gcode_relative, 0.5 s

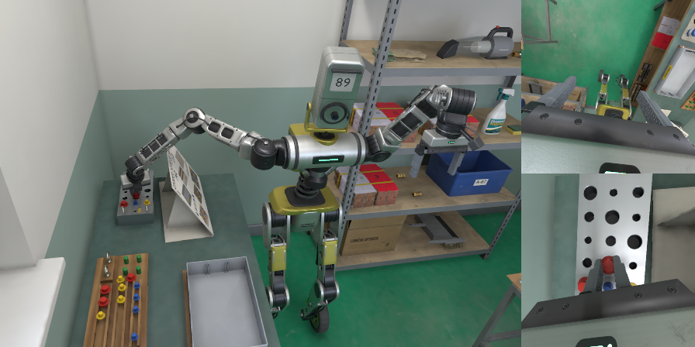R -197 -704 86, -42 -11 -90, -26 97 0, 19. L 437 161 546, 0 0 -100, 0 -100 0, 110. Base. Camera 1209 -538 1109, -80 21 -56, 21 97 7

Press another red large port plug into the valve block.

T1 G91 G1 X-2.3 Y-0.7 Z-19.9 A0.0 B0.0 C0.0 S0.0
